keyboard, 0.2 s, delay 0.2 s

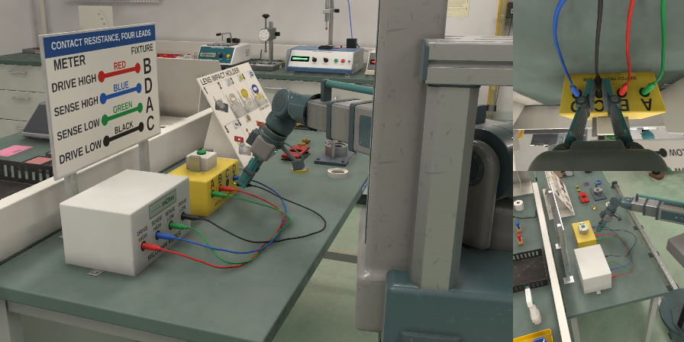R -29 466 1416, -48 86 18, -35 0 -94, 11. Base. Camera 530, 0 30 95, 100 0 0

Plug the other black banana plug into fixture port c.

> a4 w2 x11
